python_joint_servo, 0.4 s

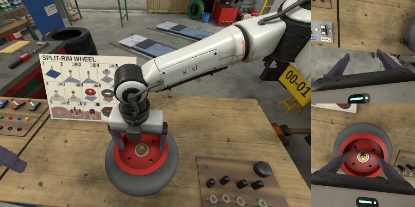R joints 104 12 -108 107 -80 73 -75, 363 -2 940, 0 0 -100, -24 -97 0, 121. L joints 115 85 -108 127 97 -95 43, 329 361 1002, 0 0 -100, 1 -100 0, 104. Torso joints 395. Base. Camera 149 -13 1364, 68 -11 -72, -16 -99 0
right.servo_j([1.813, 0.212, -1.879, 1.865, -1.405, 1.266, -1.306])
right.gripper.move(0.121)
left.servo_j([2.015, 1.480, -1.879, 2.221, 1.687, -1.652, 0.749])
left.gripper.move(0.104)
torso.move(0.395)
base.move(0.000, 0.000, 0.000)

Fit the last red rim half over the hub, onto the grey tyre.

right.servo_j([1.795, 0.208, -1.894, 1.862, -1.428, 1.250, -1.300])
right.gripper.move(0.128)
